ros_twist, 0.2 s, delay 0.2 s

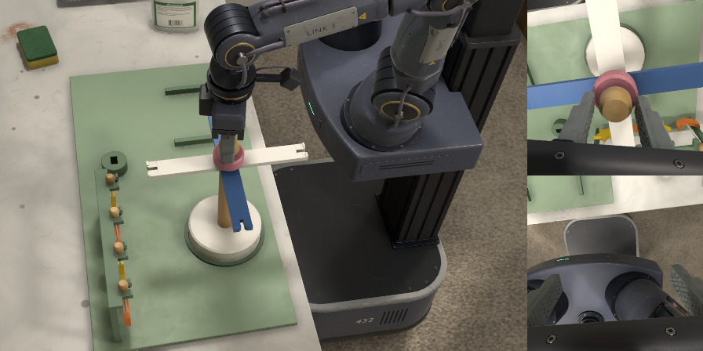R 263 -105 331, 0 0 -100, 0 -100 0, 110. L 402 334 262, 0 0 -100, 20 98 0, 41. Camera 556 1132 1216, -16 -60 -78, -98 18 7

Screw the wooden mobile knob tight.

right_twist: {linear: {x: 0.000, y: 0.000, z: 0.000}, angular: {x: 0.00, y: 0.00, z: 0.00}}
right_gripper: {position: 0.110}
left_twist: {linear: {x: 0.000, y: 0.000, z: 0.000}, angular: {x: 0.00, y: 0.00, z: 0.00}}
left_gripper: {position: 0.001}
